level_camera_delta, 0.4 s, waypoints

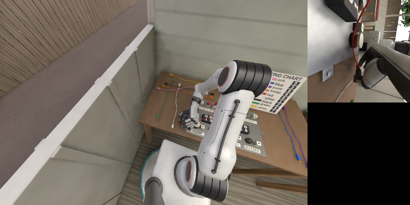R 195 726 292, -73 65 -21, 28 0 -96, 0, tips 25 53 154, 26 83 156, 9 62 104, -14 57 93, -30 56 84. Base. Head 22 56. Camera 751, 0 83 55, 100 0 0

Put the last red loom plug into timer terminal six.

R500496499500500500501t501510495i502490495m500500493r500500493l501502494 B500500500
